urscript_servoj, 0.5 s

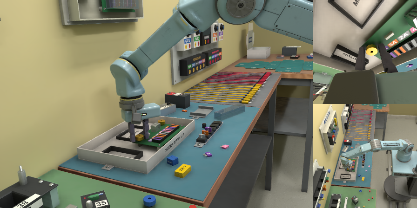R joints -34 62 -29 71 15 63 20, 664 210 31, 0 0 -100, -62 -79 0, 30. Torso joints 521. Base. Camera 230 855 342, 47 -84 -27, -88 -47 -6
servoj([-0.5924, 1.0905, -0.5101, 1.2466, 0.2682, 1.1025, 0.3506])
rq_move(150)
set_torso([0.521])
set_base([0.000, 0.000, 0.0000])

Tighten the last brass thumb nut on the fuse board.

servoj([-0.4617, 1.0108, -0.2145, 1.3195, -0.0075, 0.9751, -0.5056])
